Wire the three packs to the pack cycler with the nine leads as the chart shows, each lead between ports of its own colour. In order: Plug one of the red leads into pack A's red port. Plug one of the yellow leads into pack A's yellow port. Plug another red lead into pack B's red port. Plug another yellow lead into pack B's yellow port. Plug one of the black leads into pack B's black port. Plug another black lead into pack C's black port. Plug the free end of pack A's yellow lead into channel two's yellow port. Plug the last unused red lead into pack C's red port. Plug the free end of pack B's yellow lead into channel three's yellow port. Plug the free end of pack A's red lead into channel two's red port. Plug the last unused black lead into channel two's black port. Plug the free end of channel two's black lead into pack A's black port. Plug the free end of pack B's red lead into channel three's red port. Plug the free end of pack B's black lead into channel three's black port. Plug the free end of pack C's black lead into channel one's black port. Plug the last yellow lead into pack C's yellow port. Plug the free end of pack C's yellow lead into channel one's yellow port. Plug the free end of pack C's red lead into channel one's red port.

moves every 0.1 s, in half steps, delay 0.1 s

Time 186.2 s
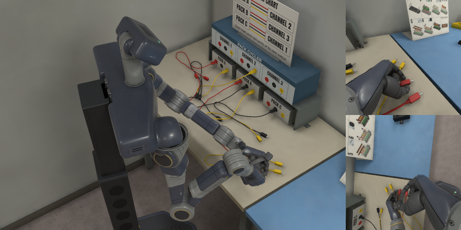C543 R563808502530544585534578448013t516527624i515567625m507543574r490540566l478539559e488824472 L572849525522581445407500463007t516469624i515438626m507456574r490459566l478461559e485812604

L498500500t499496500i501507500
L498492498t499497500
L496478501500498500500t500493498i501508497m500500499
L498456509498494500500t501487496i502513495m500500497r500500497l500500497
L498436519497488503500t501490497i501508497l501500497e511490512
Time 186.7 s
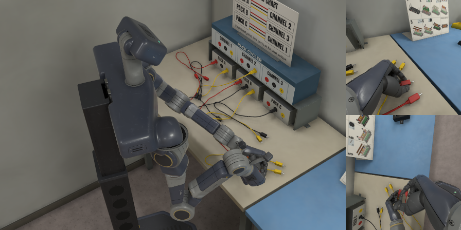C543 R563808501530544585534578448013t516527624i515567625m507543574r490540566l478539559e488824472 L572846525523581445408500461003t515467625i516443626m507456574r490459565l478461559e485811604

L498418535495478505500t501491497m500500497e515486513
L500404553492466508500t501491497i501509497m500500497r499500497l501499498e516486509
L502396561490460510500t502489497i502511496m500500497l500500498e524482505
L500396564490458510500t502487496i503513495m500500497r500500497l500500498e533476503
L499400568490458509500t502485495i503515494m500500497r500499497l500500498e536474504
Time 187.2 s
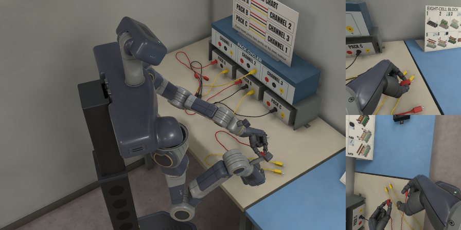C543 R563808502530544585534578448013t516527624i515567625m507543574r490540566l478539559e488824472 L573824536531579447420492441002t515467624i516443626m507456569r490459561l479460555e489808606

L500412574488456509500t502483494i503516493m500500497l500499498e534474505
L502442590486450509500t502481493i502518492m500500497r500499497l500499498e516484507
L502472606483444508500m500500497l500499498e498496509
L502490616481442508500t502482494i502518493r500499498e486504511
L503498620481440506500m500499498l500499499e486504511
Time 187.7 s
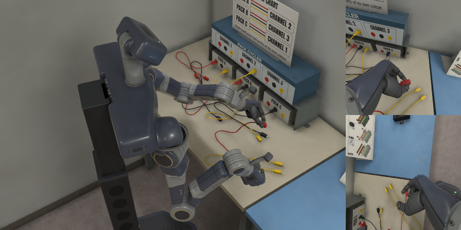C543 R563808501530544585534578448013t516527624i515567625m507543574r490540566l478539559e488825472 L574806560547576455455476414002t516466624i516443625m507456565r490459557l478459552e494804608

L503502620481440504500e488502509
L504506616482442504500t502485495i502515494r499499499e490504509
L503528604484446504500t502487496i502513495e482510504
L502554590484452502500t502489497i502512496e473520498
L501578578485458499500t501493498i501508498e463528490
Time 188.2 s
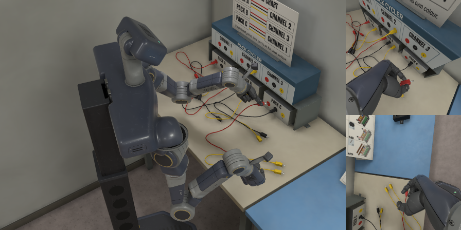C543 R563808502530544585534578448013t516527624i515567625m507543574r490540566l478539559e488825472 L576810595565571474511457410003t516466624i516443626m507455563r489457556l478458551e488807610

L501594567487462499500t501491497i501509497e462530486
L500600564489464498500t502489497i502511496e466526485
L502596561489466498500t502487496i502513495e474520485
L508578554491472498500t502485495i503515494e490508492
L516554542495480497500t502483494i503516494
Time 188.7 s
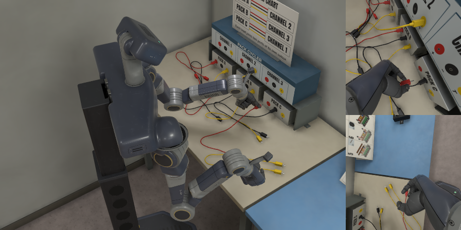C543 R563808502530544585534578448013t516527624i515567625m507543574r490540566l478539559e488825472 L578833613572569489538448424003t516467624i516443626m507455563r489457556l478458551e480813607

L523528530t502482493i503517493
L525510519500498500500
L517500512t502482494i503518493
L510498506t501488496i502512495
Lt501493498i501508497
